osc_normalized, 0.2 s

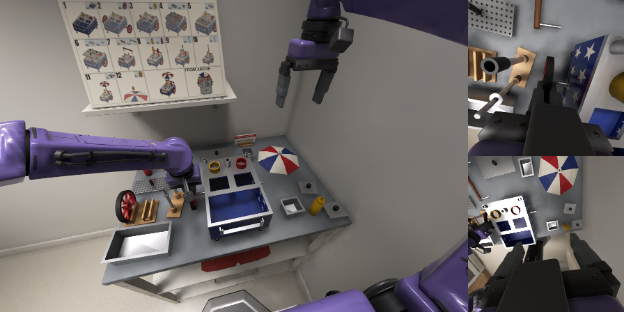R 477 -261 406, 0 0 -100, 0 -100 0, 94. L 482 68 100, 17 0 -99, 1 -100 0, 13. Base. Head -12 43. Camera 131 -17 572, 71 -15 -68, -21 -98 0

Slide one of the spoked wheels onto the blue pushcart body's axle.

[0.000, 0.000, 0.000, 0.000, 0.000, 0.000, -1.00, 0.002, -0.007, -0.001, 0.000, 0.000, 0.000, 1.00, 0.000, 0.000, 0.000, 0.000, 0.000]
